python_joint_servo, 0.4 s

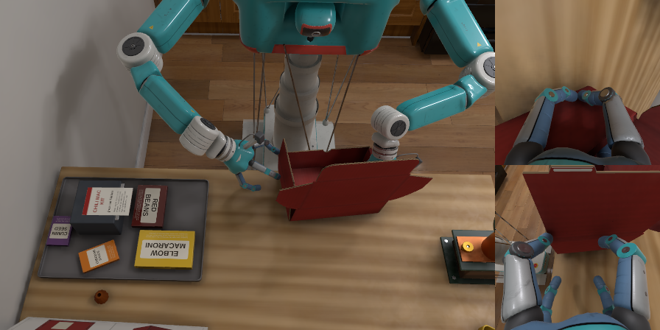R joints 65 50 -58 82 -64 62 -108, 534 -126 918, 0 73 -68, 76 -44 -47, 87, tips 0 -54 123, 47 0 123, 0 47 123, -47 0 123. L joints 64 43 -66 99 -135 77 118, 563 168 842, 51 0 -86, 58 74 34, 15, tips 0 10 120, 9 0 119, 0 -18 118, -13 0 121. Torso joints 404. Base. Camera 1109 -151 1899, -51 -2 -86, -3 100 0
right.servo_j([1.132, 0.873, -1.006, 1.424, -1.116, 1.077, -1.881])
right.gripper.move(0.087)
right.move_thumb(0.000, -0.054, 0.123)
right.move_index(0.047, 0.000, 0.123)
right.move_middle(0.000, 0.047, 0.123)
right.move_ring(-0.047, 0.000, 0.123)
left.servo_j([1.124, 0.748, -1.147, 1.719, -2.354, 1.338, 2.053])
left.gripper.move(0.015)
left.move_thumb(0.000, 0.010, 0.120)
left.move_index(0.009, 0.000, 0.119)
left.move_middle(0.000, -0.018, 0.118)
left.move_ring(-0.013, 0.000, 0.121)
torso.move(0.404)
base.move(0.000, 0.000, 0.000)

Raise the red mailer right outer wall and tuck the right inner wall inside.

right.servo_j([1.188, 0.821, -1.006, 1.301, -1.095, 1.149, -1.908])
right.gripper.move(0.073)
right.move_thumb(0.000, -0.047, 0.123)
right.move_index(0.048, 0.000, 0.123)
left.servo_j([1.115, 0.736, -1.168, 1.709, -2.373, 1.329, 2.043])
left.gripper.move(0.000)
left.move_thumb(0.000, -0.006, 0.109)
left.move_index(-0.014, 0.000, 0.101)
left.move_middle(0.000, 0.000, 0.109)
left.move_ring(0.016, 0.000, 0.099)
